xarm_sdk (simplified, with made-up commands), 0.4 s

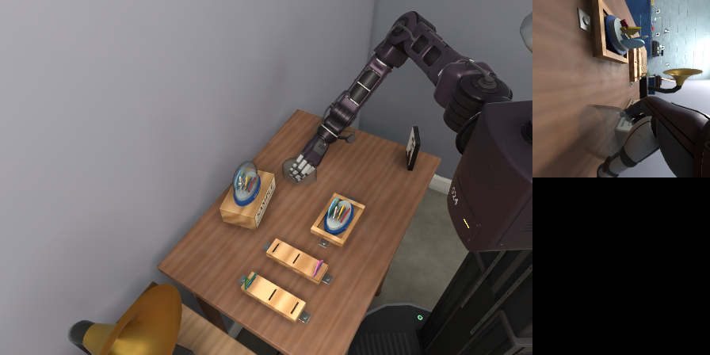R 390 -375 47, 62 -18 -77, 28 96 0, 77, tips 12 -5 105, 17 84 106, 3 84 105, -11 85 102, -23 84 88. Base. Camera 429 400 901, 6 -66 -75, -100 1 -9
arm.set_servo_cartesian([390.5, -374.6, 47.2, -179.7, 40.1, 163.8])
arm.set_gripper_position(807)
arm.move_thumb(12.2, -5.0, 104.6)
arm.move_index(17.3, 83.8, 105.9)
arm.move_middle(3.1, 84.5, 105.3)
arm.move_ring(-10.7, 84.8, 101.9)
arm.move_little(-23.2, 84.3, 87.5)
base.move(0.0, 0.0, 0.0)

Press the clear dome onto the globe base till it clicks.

arm.set_servo_cartesian([390.3, -374.5, 46.8, -179.7, 40.0, 163.8])
arm.set_gripper_position(438)
arm.move_thumb(12.4, 10.9, 104.9)
arm.move_index(17.2, 74.8, 105.9)
arm.move_middle(3.1, 66.5, 105.4)
arm.move_ring(-10.7, 66.4, 102.0)
arm.move_little(-23.2, 77.3, 91.1)
base.move(-0.1, -0.1, 0.0)
